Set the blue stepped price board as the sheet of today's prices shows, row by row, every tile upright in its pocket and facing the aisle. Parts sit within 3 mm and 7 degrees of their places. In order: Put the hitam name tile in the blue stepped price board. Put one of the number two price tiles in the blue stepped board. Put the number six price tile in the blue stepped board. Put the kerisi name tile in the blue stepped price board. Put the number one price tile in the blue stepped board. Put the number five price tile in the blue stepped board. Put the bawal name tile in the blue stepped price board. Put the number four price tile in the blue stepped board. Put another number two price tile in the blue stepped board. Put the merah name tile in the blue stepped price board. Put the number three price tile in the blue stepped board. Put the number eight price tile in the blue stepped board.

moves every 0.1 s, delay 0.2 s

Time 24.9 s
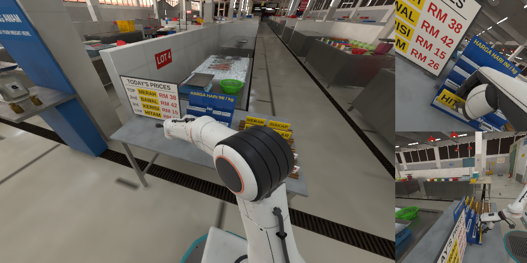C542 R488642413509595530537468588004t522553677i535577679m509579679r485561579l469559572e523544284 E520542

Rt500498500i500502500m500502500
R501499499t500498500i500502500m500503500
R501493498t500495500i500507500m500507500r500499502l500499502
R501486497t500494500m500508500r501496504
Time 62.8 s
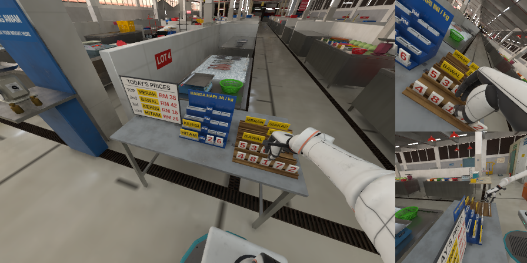C542 R593632357503600508531491595020t521546677i534588679m509587678r486557594l470555585e541531234 E520542

R500502499
R500500499
hold
hold
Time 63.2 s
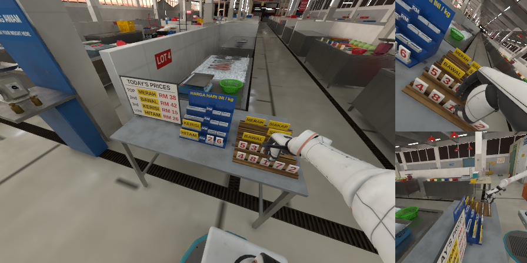C542 R593634356503600508531492595020t521546677i534588679m509587678r486557594l470555585e542531235 E520542

hold
hold
R500500500
hold
hold
R500500500
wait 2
R501504499500501500500
R501509499
R500516499
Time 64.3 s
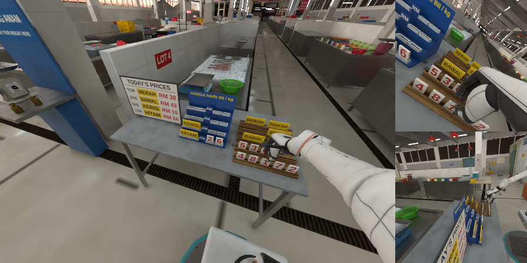C542 R593634357503600508531492595020t521546677i534588679m509587678r486557594l470555585e542531235 E520542

R500520499t500503500i500495500m500497500
R500518499t500505500i500493500m500495500
R501511499t500505500i500493500m500495500
R500505499t500505500i500493499m500494500
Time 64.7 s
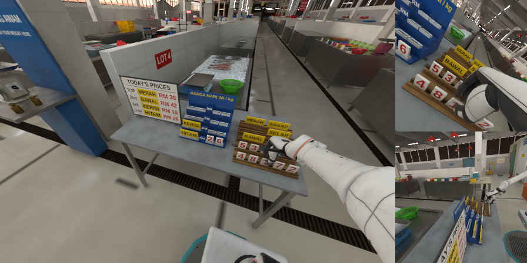C542 R593641356503600507532492594019t521547677i534587679m509587678r486557594l470555585e544531238 E520542

Rt500505500i500493499m500494500
Rt500505500i500494500m500494500
Rt501503499i499498499m500499499
R500499500t501508497i499497498m500498498r500501498l500500498
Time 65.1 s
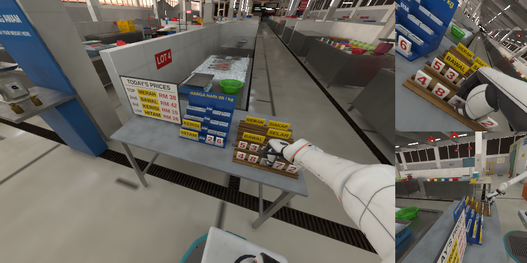C542 R594644356503600508532492594006t521552677i534578678m509580678r486557594l470555585e545531240 E520542

R500497500t501513495i498495497m500496497r500500496l501500496
R500491500t501514495i498494497m500494497r500500496l501501496
R500483500i498493497r500500496l501501496
R498469502i499493498r500500496l501501496
